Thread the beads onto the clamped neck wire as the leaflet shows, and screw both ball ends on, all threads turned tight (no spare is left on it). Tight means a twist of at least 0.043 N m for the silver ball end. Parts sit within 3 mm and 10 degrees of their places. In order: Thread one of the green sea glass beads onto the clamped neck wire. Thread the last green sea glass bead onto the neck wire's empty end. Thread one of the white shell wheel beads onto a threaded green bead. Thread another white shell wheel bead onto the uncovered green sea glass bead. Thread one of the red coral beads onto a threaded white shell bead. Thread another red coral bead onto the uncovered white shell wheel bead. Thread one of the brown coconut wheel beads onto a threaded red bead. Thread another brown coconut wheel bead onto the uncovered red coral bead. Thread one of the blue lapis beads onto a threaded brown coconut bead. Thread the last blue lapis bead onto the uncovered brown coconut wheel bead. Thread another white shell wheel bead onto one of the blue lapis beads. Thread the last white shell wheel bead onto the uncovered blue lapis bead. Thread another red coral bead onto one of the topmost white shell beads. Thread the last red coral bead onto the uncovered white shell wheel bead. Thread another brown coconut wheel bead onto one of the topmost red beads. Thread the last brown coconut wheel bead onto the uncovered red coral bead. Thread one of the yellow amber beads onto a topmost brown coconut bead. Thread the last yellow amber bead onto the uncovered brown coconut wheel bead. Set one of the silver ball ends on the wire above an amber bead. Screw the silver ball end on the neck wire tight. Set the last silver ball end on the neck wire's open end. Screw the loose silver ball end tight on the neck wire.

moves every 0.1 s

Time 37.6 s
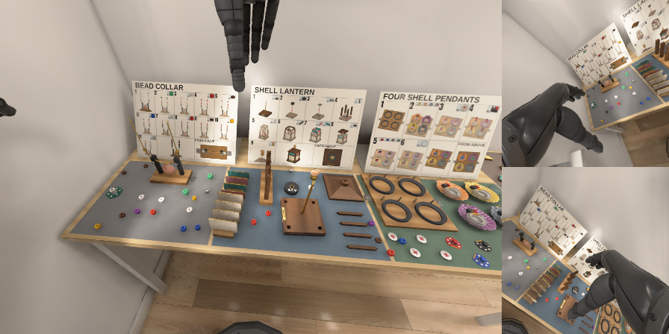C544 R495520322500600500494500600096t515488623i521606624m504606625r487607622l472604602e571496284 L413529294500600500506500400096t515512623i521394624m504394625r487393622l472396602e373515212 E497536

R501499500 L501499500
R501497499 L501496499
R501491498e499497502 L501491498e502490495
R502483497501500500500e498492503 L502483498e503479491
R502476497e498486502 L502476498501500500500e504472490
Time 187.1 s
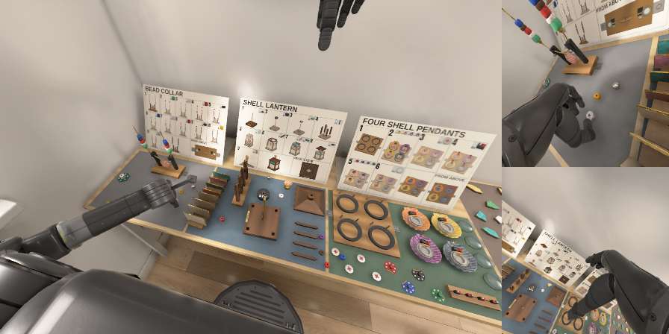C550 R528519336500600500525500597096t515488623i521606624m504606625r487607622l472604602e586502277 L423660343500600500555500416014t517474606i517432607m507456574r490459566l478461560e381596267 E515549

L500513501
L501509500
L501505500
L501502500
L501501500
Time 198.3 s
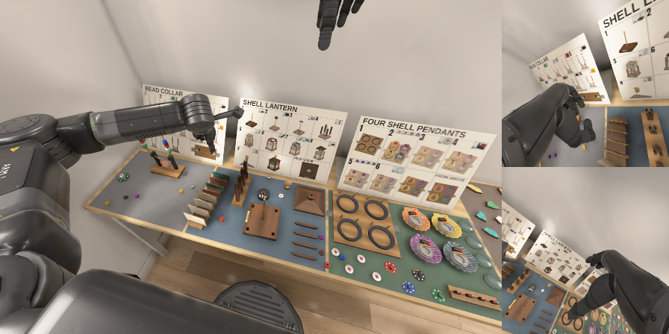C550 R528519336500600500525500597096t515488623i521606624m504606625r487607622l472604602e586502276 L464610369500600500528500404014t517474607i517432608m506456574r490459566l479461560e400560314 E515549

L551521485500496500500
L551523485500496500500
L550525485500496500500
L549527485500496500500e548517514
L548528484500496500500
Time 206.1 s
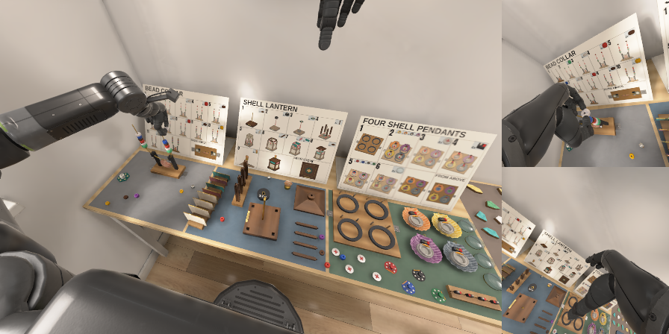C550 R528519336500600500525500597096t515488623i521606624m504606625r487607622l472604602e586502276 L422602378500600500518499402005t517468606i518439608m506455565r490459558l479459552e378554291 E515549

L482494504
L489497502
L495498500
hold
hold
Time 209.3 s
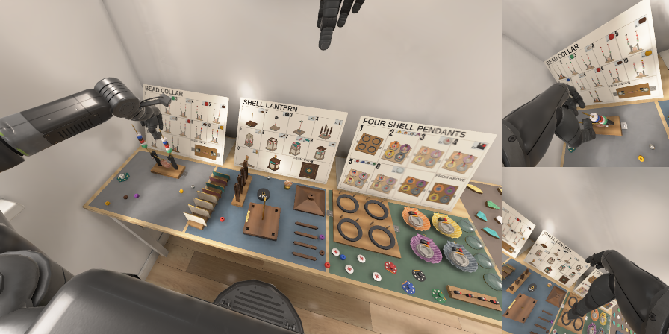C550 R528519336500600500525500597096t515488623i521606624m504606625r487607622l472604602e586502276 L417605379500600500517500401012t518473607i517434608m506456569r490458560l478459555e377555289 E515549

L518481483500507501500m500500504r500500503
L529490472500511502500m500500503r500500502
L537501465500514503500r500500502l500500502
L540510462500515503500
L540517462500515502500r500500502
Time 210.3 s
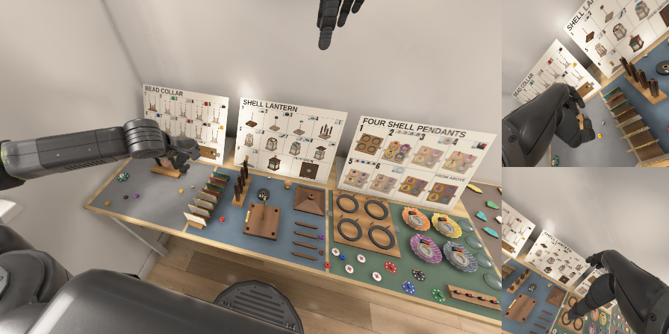C550 R528519336500600500525500597096t515488623i521606624m504606625r487607622l472604602e586502277 L451615347491600503470500405013t517473606i517433608m506456574r490459566l479460559e377557289 E515549

L533533466501515503500e510511514
L532534466502516503500e512514515
L531537466502516504500
L529538468502516504500
L525541470503517504500
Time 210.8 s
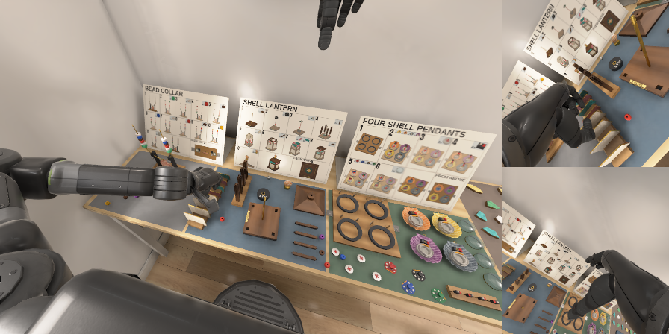C550 R528519336500600500525500597096t515488623i521606624m504606625r487607622l472604602e586502277 L466634331486599509445500417013t517473606i517433608m506456574r490459566l478461560e384566297 E515549

L520542473503517503500
L513540479503514503500
L506535486503511503500
L501527493502507502500
L499519498501504501500e502505500
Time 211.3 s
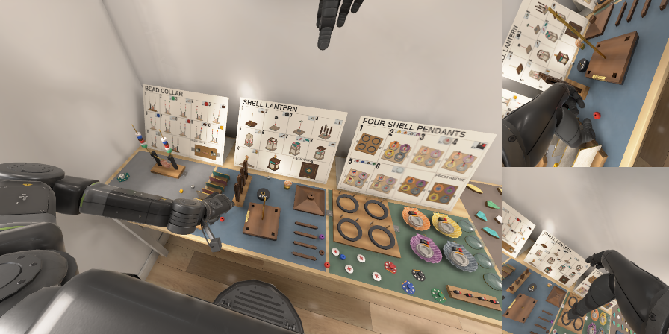C550 R528519336500600500525500597096t515488623i521606624m504606625r487607622l472604602e586502277 L472653322483597517427500431013t517473606i517433608m506456574r490459566l478461560e389577299 E515549

L499513501e502501502
L500507504e502501502
L500503503
hold
hold
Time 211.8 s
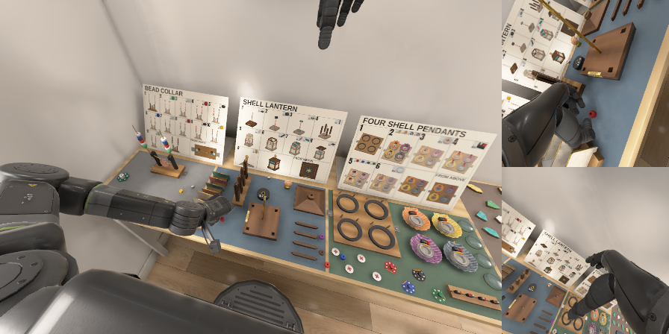C550 R528519336500600500525500597096t515488623i521606624m504606625r487607622l472604602e586502277 L471657323483597518426500432013t517473606i517433608m506456574r490459566l478461560e389578299 E515549

hold
L501504500
L501510501
L501514501
L501513501
L501510500
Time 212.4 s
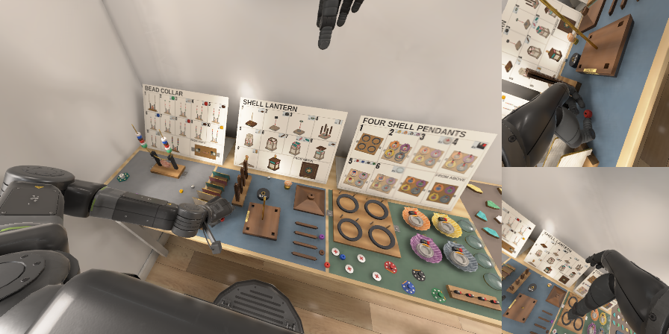C550 R528519336500600500525500597096t515488623i521606624m504606625r487607622l472604602e586502277 L471662324483597518426500432013t517473606i517433608m506456574r490459566l478461560e391580299 E515549

L501505499
L501502499
hold
L500501499
Li500499500
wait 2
Lt500495500i500504500
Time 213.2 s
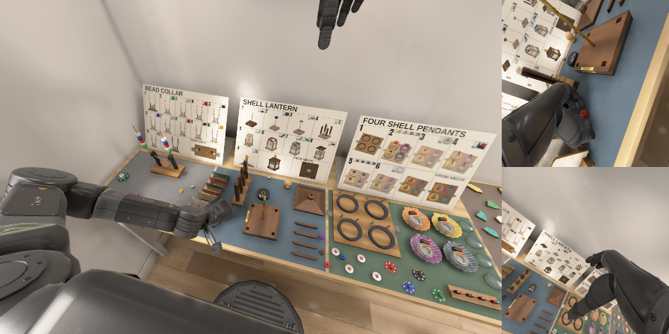C550 R528519336500600500525500597096t515488623i521606624m504606625r487607622l472604602e586502277 L472664324484597518426500432013t517473606i517434607m506456574r490459566l478461560e391581299 E515549

hold
hold
Lt500498500i500504501
Li500504501
Lt500499500i500504501
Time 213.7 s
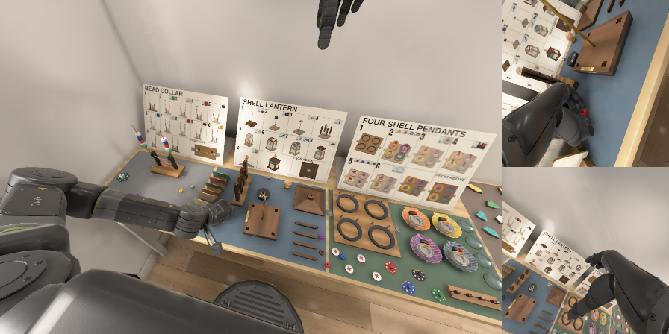C550 R528519336500600500525500597096t515488623i521606624m504606625r487607622l472604602e586502277 L472664324484597518426500432006t517468606i518437607m506456574r490459566l478461560e391581299 E515549

Lt500498500i500505500
Lt500500499i500501499
Lt501498498i501503498m500500498r500500498l501500498
Lm500500497r500500497
L500496499t501497499i501503499m500500497l501500497
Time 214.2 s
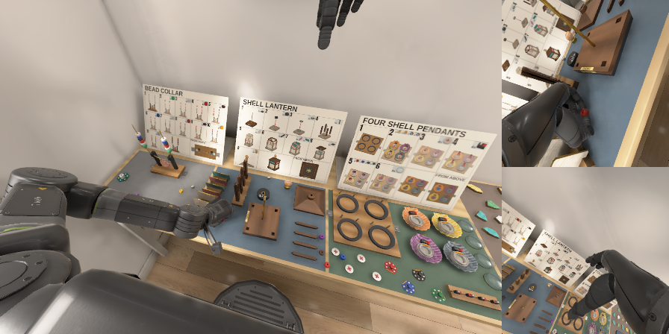C550 R528519336500600500525500597096t515488623i521606624m504606625r487607622l472604602e586502277 L472664324484597518426500432004t518467605i518440607m506456572r490459565l479461558e391581299 E515549

L501489499m500500497r500500497l501500497
L503477501500501500500t500498500m500500497r500500497
L505465503500503500500t500499500i500502500m500500497r500500497l500500498
L507456506501504500500r500499498l500499499e494476505
L508449510501505500500
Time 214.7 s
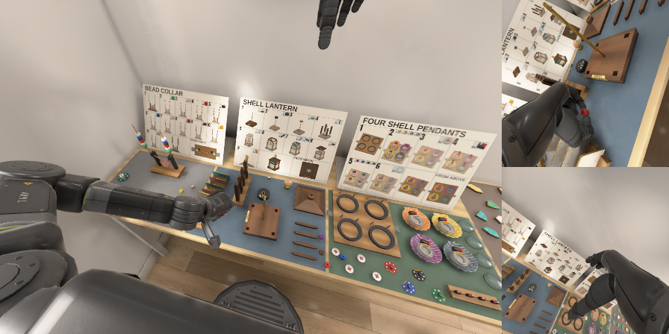C550 R528519336500600500525500597096t515488623i521606624m504606625r487607622l472604602e586502277 L473652325484597518424500435004t518467606i518440608m506456568r490460561l479461555e389575300 E515549

L505446514500504500500
L498446517
L490448520500498501500
L482453522500494501500
L475458524500490500500
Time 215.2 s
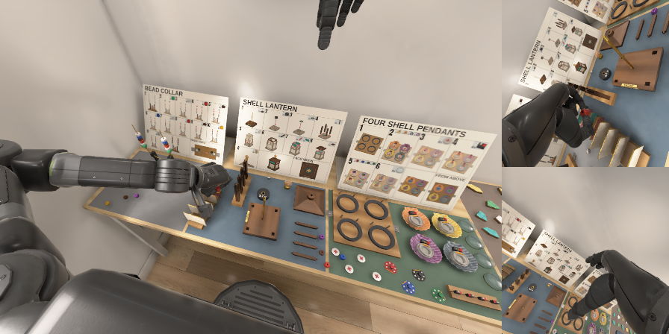C550 R528519336500600500525500597096t515488623i521606624m504606625r487607622l472604602e586502277 L470626334484597518424500435004t518467606i518440608m506456568r490459560l479460555e383561298 E515549

L469461525500486500500
L464465525500484500500
L461470525500483500500
L458474526500482500500
L457478526500482501500
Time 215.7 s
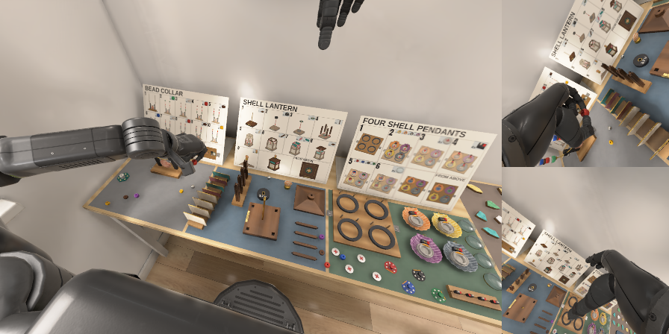C550 R528519336500600500525500597096t515488623i521606624m504606625r487607622l472604602e586502277 L451609348480597513445500416004t518467606i518440608m506456568r490459560l479460555e376554288 E515549

L455480527500481501500
L454482527500481501500
L454484528500481500500
L454487528500482500500e496495495
L453489529501482501500e498496497
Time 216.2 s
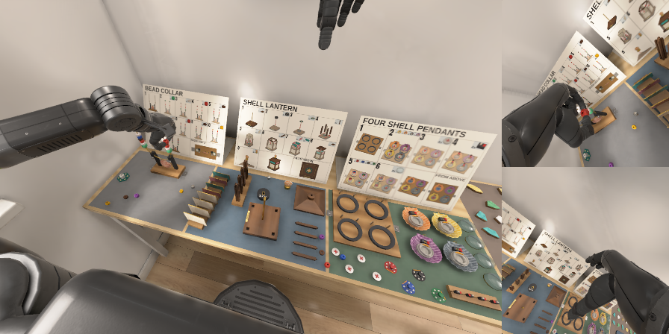C550 R528519336500600500525500597096t515488623i521606624m504606625r487607622l472604602e586502277 L429601360477597506472499404004t518467606i518440608m506456568r490459560l479460555e373552283 E515549

L453491529501483501500e500497501
L454494529500483501500
L454495529500484501500t499498499i500504498
L457498529501485501500t499497499
L461500527501487500500m500500499r500499499l500499499
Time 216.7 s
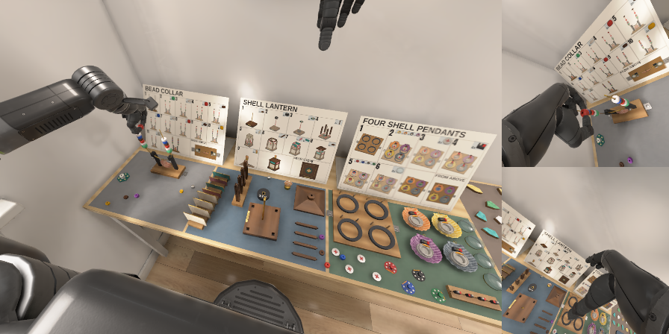C550 R528519336500600500525500597096t515488623i521606624m504606625r487607622l472604602e586502276 L402598377476597498505499400004t517467606i518440608m506456568r490459560l479460555e375552285 E515549

L468501523501490500500i501504498m500500498r499499498
L475501519500493501500t501496499l500499498
L483501514501495501500m500499498r500500498
L489502509
L495501504t500498499i500503499
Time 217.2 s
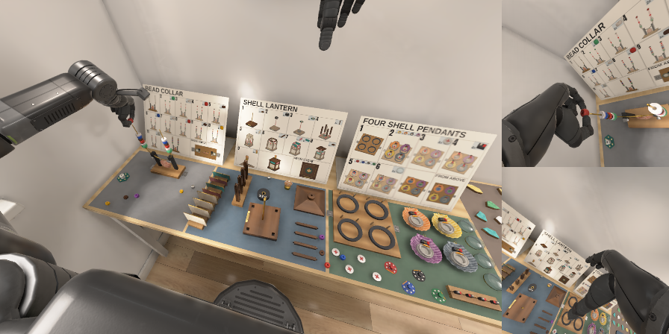C550 R528519336500600500525500597096t515488623i521606624m504606625r487607622l472604602e587502276 L390600386476597496517500401004t518467606i518440608m506455565r490458558l478459553e377552290 E515549

Lm500501501r500500501l500501501
Lm500501502
Lr500500502l500501502
Lm500500502
L500500499
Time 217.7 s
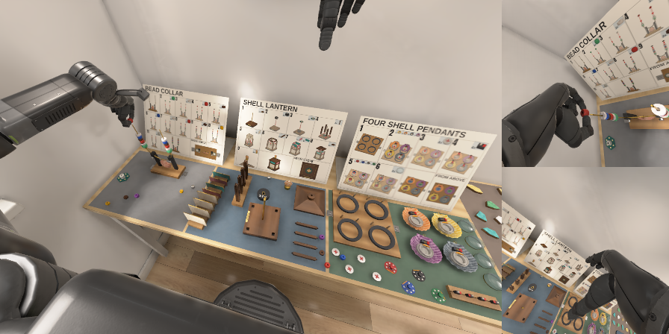C550 R528519336500600500525500597096t515488623i521606624m504606625r487607622l472604602e587502276 L389600386476597496517500401004t517467606i518440608m506456567r490458560l478460554e378552290 E515549

L500503499
L501505499
L501506498500499500500
L501508498
L501510499
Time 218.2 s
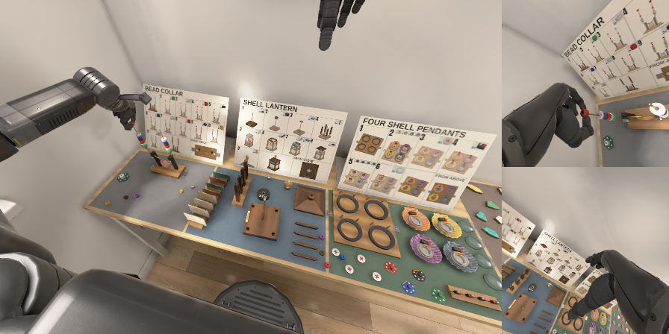C550 R528519336500600500525500597096t515488623i521606624m504606625r487607622l472604602e587502276 L389604386476597496518500402004t517467606i518440608m506456568r490458560l478460555e378553290 E515549

L501508499
hold
hold
hold
L501503499t500499500i500501500
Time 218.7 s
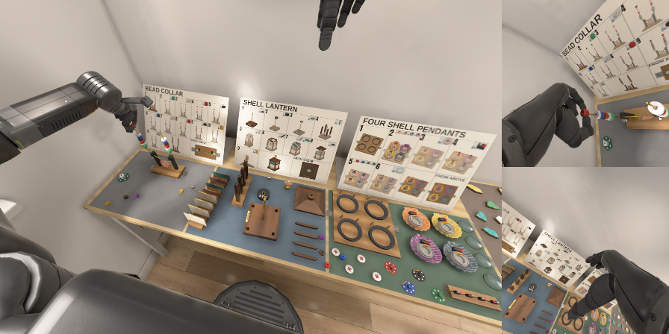C550 R528519336500600500525500597096t515488623i521606624m504606625r487607622l472604602e587502276 L389606386476597496518500402004t517467606i518440608m506456568r490458560l478460555e378553290 E515549

L501506499t500499500i500501500
L501507499t500501500i500499500
L501504499t500502500i500498500e500496501
Lt500503500i500497500e500496500
L501496499t500503500i500497500
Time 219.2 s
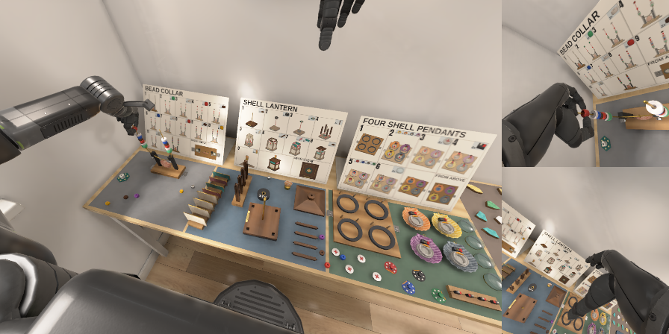C550 R528519336500600500525500597096t515488623i521606624m504606625r487607622l472604602e587502276 L389609386476597496518500402008t517470607i518438608m506456568r490458560l478460555e378553291 E515549

L501492499t500504500i499495499m500500503r500500502l500500502
L501486499m500500505r500502503
L503486498500501500500t500501500m500500505r500502503
L506488497r500501503l500500502
L516490493500502500500m500500502
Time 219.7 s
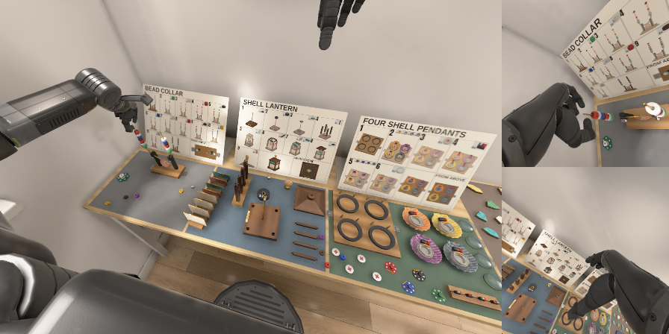C550 R528519336500600500525500597096t515488623i521606624m504606625r487607622l472604602e587502276 L391604386476597496517500401013t517473607i517433607m506456573r490460564l478460557e378552290 E515549

L527490489500504500500r500500502
L540490485500506499500r500500502l501500501
L548490482500508499500l501501502
L552490479500509499500l501500501
L553491478500509498500l500501501
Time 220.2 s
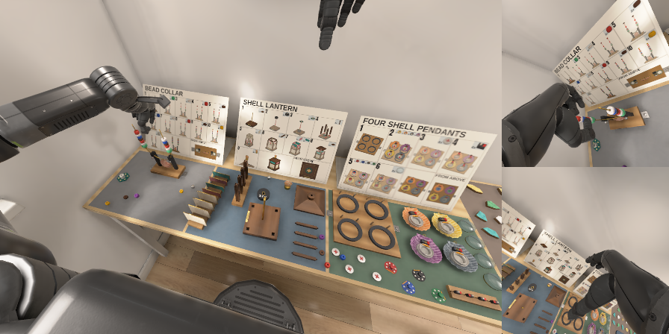C550 R528519336500600500525500597096t515488623i521606624m504606625r487607622l472604602e586502276 L410600379477597499506500400013t517473607i517433607m506456574r490460566l479461559e378552290 E515549

L554492477500509498500
L554494477499509498500e505496509
L553495476499510498500
L552495476499510498500
L552498475499510498500
